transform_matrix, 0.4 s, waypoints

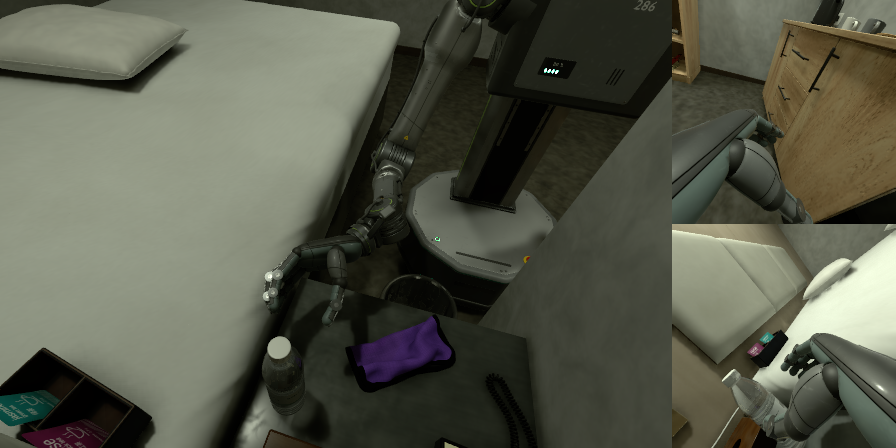R 786 -446 160, 97 4 -23, 6 -99 8, 75, tips 18 10 148, 25 101 149, 4 104 149, -14 102 144, -33 104 130. L 471 459 59, 81 -7 -59, -1 -100 10, 114, tips 18 13 147, 25 -124 148, 5 -124 149, -15 -125 145, -33 -123 122. Camera 1041 -339 670, -66 -15 -74, -27 96 5
right matrix: 0.223 0.064 0.973 0.786 0.092 -0.995 0.044 -0.446 0.970 0.079 -0.228 0.160; gripper: 0.075; thumb: 0.018 0.010 0.148; index: 0.025 0.101 0.149; middle: 0.004 0.104 0.149; ring: -0.014 0.102 0.144; little: -0.033 0.104 0.130
left matrix: 0.590 -0.013 0.807 0.471 0.069 -0.995 -0.066 0.459 0.804 0.095 -0.587 0.059; gripper: 0.114; thumb: 0.018 0.013 0.147; index: 0.025 -0.124 0.148; middle: 0.005 -0.124 0.149; ring: -0.015 -0.125 0.145; little: -0.033 -0.123 0.122

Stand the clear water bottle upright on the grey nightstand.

right matrix: 0.263 0.077 0.962 0.768 0.134 -0.990 0.043 -0.446 0.956 0.118 -0.270 0.188; gripper: 0.074; thumb: 0.018 0.009 0.148; middle: 0.005 0.102 0.149; ring: -0.015 0.103 0.144
left matrix: 0.591 -0.013 0.807 0.471 0.069 -0.995 -0.067 0.459 0.804 0.095 -0.587 0.059
